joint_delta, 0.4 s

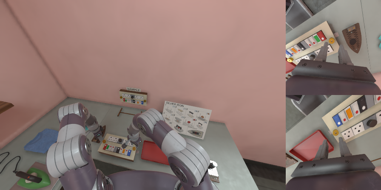R joints -41 34 40 83 0 23 73, 356 72 137, 0 0 -100, 53 85 1, 36. L joints 27 32 43 80 1 24 -76, 410 369 138, 1 0 -100, 75 67 0, 36. Torso joints 829. Base. Camera 28 4 916, 77 2 -64, 2 -100 0

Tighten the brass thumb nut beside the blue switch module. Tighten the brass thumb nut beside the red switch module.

R547341493621503545451521 L561416475497499615442521 B500500500
